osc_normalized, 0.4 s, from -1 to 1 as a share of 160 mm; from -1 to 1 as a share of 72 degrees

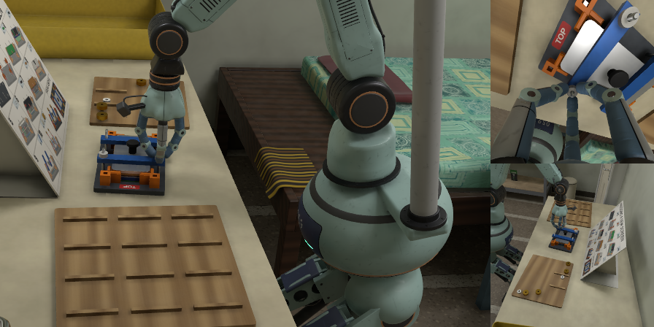R 365 -24 62, 1 -1 -100, -11 -99 0, 14, tips 0 -15 146, 13 7 147, -13 8 146. Base. Camera 607 1414 837, -25 -85 -47, -97 23 11

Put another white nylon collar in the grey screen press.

[0.000, 0.000, 0.000, 0.000, 0.000, 0.000, 0.79, 0.000, -0.019, 0.004, 0.022, 0.014, 0.006, -0.028, 0.020, 0.011, 0.000, 0.000, 0.000]
